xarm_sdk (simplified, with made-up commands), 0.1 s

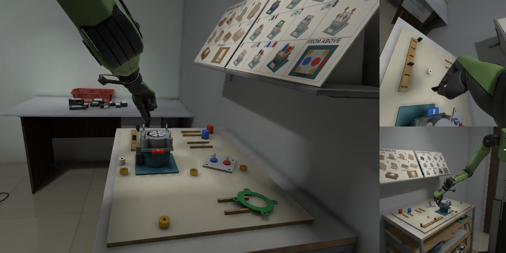R 390 -463 959, -19 -26 -95, 87 -49 -4, 0, tips 15 38 124, 16 53 126, 7 45 64, -11 42 57. Base. Camera -435 -394 1193, 92 -26 -30, -25 -97 7
arm.set_servo_cartesian([390.1, -463.4, 958.5, -177.6, 18.9, 61.2])
arm.set_gripper_position(0)
arm.move_thumb(14.9, 38.3, 124.0)
arm.move_index(16.4, 52.8, 125.7)
arm.move_middle(6.5, 44.8, 64.0)
arm.move_ring(-10.7, 42.1, 57.3)
base.move(0.0, 0.0, 0.0)

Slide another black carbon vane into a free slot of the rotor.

arm.set_servo_cartesian([367.2, -478.4, 974.4, -177.8, 19.4, 52.1])
arm.move_thumb(16.3, 44.9, 122.1)
arm.move_index(17.3, 45.7, 122.8)
arm.move_middle(6.5, 44.8, 63.9)
arm.move_ring(-10.7, 42.1, 57.2)
